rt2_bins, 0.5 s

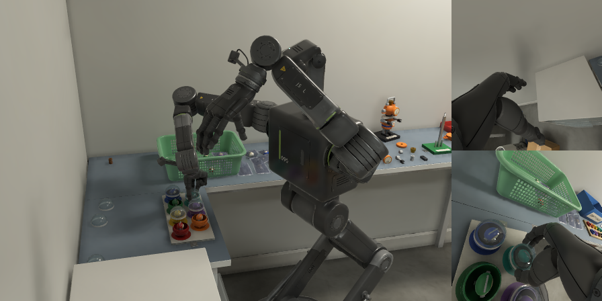R 282 -334 53, 0 -1 -100, -71 -70 0, 51, tips 15 14 124, 24 80 126, 6 80 125, -10 41 62, -21 40 56. L 484 198 517, 0 0 -100, -100 0 0, 96, tips 15 12 123, 21 -106 124, 4 -106 125, -13 -107 122, -28 -104 102. Base. Camera 1013 1034 952, -49 -76 -42, -84 54 0

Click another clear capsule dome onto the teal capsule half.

0 128 127 131 128 128 128 98 127 107 131 129 141 129 128 140 130 128 128 129 128 128 129 128 128 128 128 128 128 0 128 128 128 128 128 128 128 128 128 128 128 128 128 128 128 128 128 128
